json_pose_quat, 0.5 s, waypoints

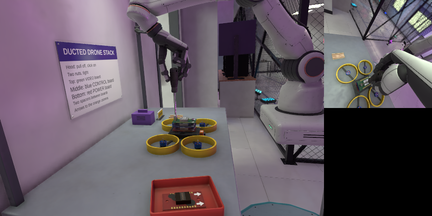R 569 71 1139, 0 2 -100, -79 -61 -1, 30, tips 21 39 176, 34 89 178, 9 92 177, -15 61 79, -31 60 72. Base. Camera 384 887 1215, 28 -93 -25, -96 -27 -8
{"arm": {"position": [0.569, 0.071, 1.139], "rotation": [0.008, -0.898, 0.441, 0.001], "gripper": 0.030, "thumb": [0.021, 0.039, 0.176], "index": [0.034, 0.089, 0.178], "middle": [0.009, 0.092, 0.177], "ring": [-0.015, 0.061, 0.079], "little": [-0.031, 0.060, 0.072]}, "base": [0.000, 0.000, 0.000]}

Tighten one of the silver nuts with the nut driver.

{"arm": {"position": [0.568, 0.071, 1.140], "rotation": [0.005, -0.999, 0.052, 0.000], "gripper": 0.047, "thumb": [0.021, 0.032, 0.176], "index": [0.034, 0.101, 0.178], "middle": [0.009, 0.100, 0.177], "ring": [-0.015, 0.057, 0.089], "little": [-0.030, 0.056, 0.081]}}
